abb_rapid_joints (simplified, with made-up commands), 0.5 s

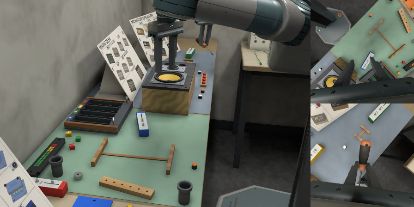R joints 103 80 -112 112 -99 80 83, 503 -537 939, 9 -11 -99, -76 -65 0, 27. L joints 114 53 -107 129 103 -83 48, 466 249 1050, 0 0 -100, 42 91 0, 56. Torso joints 721. Base. Camera 97 1354 1451, 31 -85 -42, -94 -35 1
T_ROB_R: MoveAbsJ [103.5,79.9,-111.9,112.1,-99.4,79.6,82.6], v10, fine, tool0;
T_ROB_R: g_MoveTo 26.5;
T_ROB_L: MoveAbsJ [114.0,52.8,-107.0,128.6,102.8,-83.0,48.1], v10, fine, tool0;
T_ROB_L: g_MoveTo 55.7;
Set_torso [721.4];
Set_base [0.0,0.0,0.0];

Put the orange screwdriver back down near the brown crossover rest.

T_ROB_R: MoveAbsJ [98.4,79.6,-117.5,86.0,-87.9,70.7,83.3], v300, fine, tool0;
T_ROB_R: g_MoveTo 0.1;
T_ROB_L: MoveAbsJ [114.1,52.8,-106.9,128.6,102.9,-83.0,48.0], v10, fine, tool0;
Set_torso [720.3];
